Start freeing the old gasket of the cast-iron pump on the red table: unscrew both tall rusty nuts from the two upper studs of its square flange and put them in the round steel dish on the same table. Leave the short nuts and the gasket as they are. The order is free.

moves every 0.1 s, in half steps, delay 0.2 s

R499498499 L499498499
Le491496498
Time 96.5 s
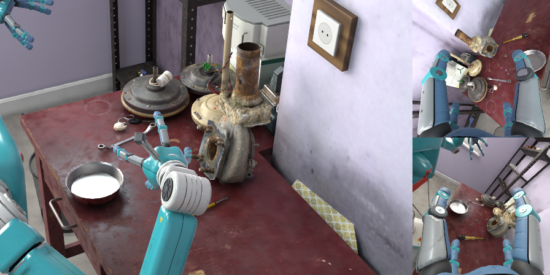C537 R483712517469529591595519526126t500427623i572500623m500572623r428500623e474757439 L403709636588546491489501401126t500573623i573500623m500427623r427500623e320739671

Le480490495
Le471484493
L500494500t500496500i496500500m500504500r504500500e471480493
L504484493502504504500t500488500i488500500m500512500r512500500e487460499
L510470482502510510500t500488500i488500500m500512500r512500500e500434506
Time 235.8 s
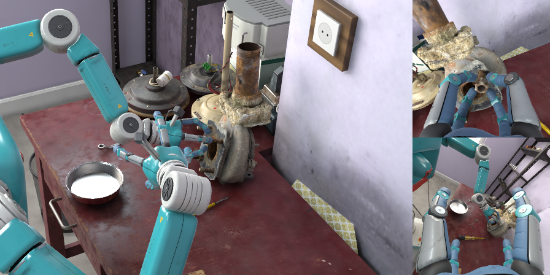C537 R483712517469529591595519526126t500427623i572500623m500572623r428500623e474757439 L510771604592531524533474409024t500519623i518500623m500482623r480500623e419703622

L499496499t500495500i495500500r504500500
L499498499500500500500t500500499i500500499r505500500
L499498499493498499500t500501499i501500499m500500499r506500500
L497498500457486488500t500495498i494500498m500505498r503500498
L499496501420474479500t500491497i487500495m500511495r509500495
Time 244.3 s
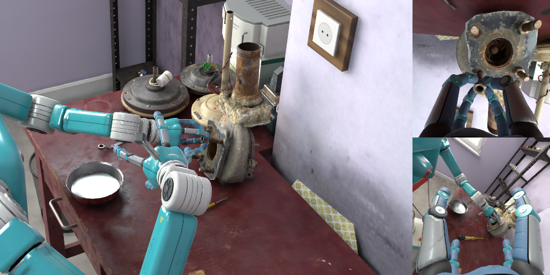C537 R483712518469529591595519526126t500427623i572500623m500572623r428500623e474757439 L509770604592532525461586532016t500512622i516500622m500483623r486500623e399774623

L497494497401466473500i488498495m500515493r512498495e488534427
L497498497408468474500i489498495r512498494
L497498497444480485500t500494497i487498494m500516492r514498493
L497498497481494494500t500495498i489498495m500515493r512498494
Lt500496498i490498495r511498494
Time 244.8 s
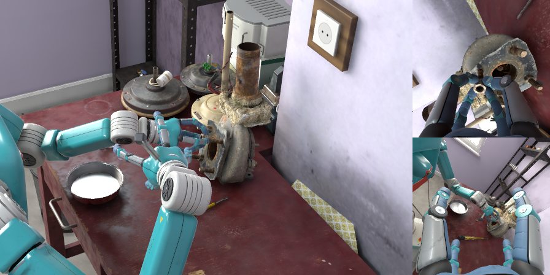C537 R483712517469529591595519526126t500427623i572500623m500572623r428500623e474757439 L509769603592532525485584448016t500512622i516500622m500483623r486500623e396782605

Li490498496r511497495
Li490497496r511497495
Li490497495r511497494
L499494499i490497495r511497494
Li490497495r511497494
Li490497495m500515492r511497495
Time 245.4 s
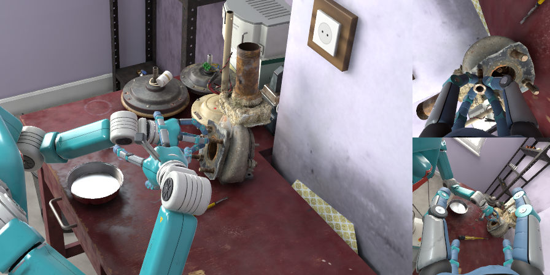C537 R483712518469529591595519526126t500427623i572500623m500572623r428500623e474757439 L509769603592531525486584448016t500512622i516500622m500483623r485500623e396782604

Li490497495r511497495
Li490497495r511497495
Li490497495r511497495
L491494498499502501500i490497495r511497495
L476490494499506504500i490497495r511497494
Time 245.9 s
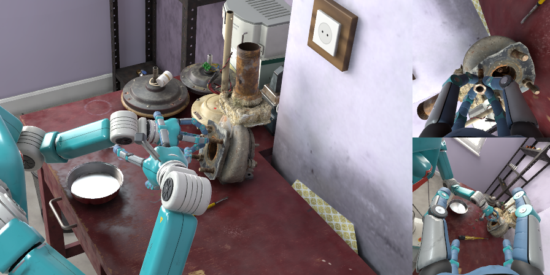C537 R483712518469529591595519526126t500427623i572500623m500572623r428500623e474757439 L509769603592531525485584448016t500512622i516500622m500483623r485500623e396782604

L457490491498510509500t500497498i490497495r511497494
L446492489494516513500i490497495r511497495
L434498489492522515500i490497495r511497495
L427502488492528517500t500496499i489497495m500516492r512497495e465516541
L422508489493528520500t500495498i488497494m500518490r514496493
